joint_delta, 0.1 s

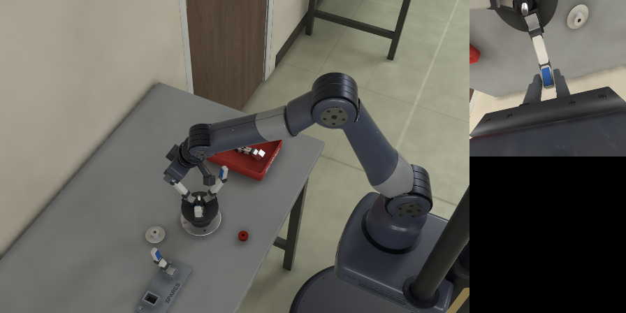R joints -20 42 73 -15 38 29, 655 176 173, 49 1 -87, -1 100 0, 25. Torso joints 542. Camera 91 885 1315, 29 -57 -77, -89 -46 0

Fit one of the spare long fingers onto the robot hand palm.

R500500500501500500511
